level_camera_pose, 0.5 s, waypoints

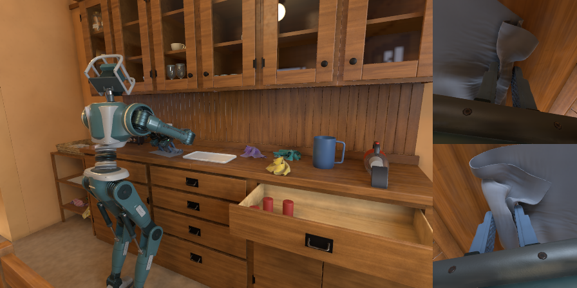R -343 384 1746, 31 82 47, -45 57 -69, 27. L -432 388 1816, 31 83 47, 45 -56 69, 20. Base. Camera 599, -1 20 98, 100 3 0
R414596687531582547455557431027 L392597704531583547545444569020 B500500500

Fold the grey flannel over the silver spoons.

R414595686539572558461570440019 L392596704538572558539431560013 B500499500
